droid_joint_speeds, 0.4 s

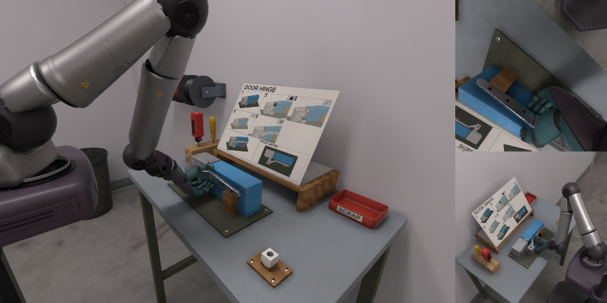R joints 28 59 30 140 8 -66 150, 468 4 84, 100 0 -3, -3 0 -100, 44, tips 15 17 124, 21 77 126, 4 76 125, -12 77 122, -28 79 109. Torso joints 775. Base. Camera 116 -547 416, 57 74 -35, 79 -61 -1

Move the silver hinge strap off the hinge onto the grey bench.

[0.00, 0.00, 0.00, 0.00, 0.00, 0.00, 0.00, 0.81, 0.000, 0.033, 0.000, 0.000, -0.036, 0.000, 0.000, -0.032, 0.000, 0.000, -0.033, 0.000, -0.001, -0.032, 0.002, 0.000, 0.000, 0.000, 0.000]
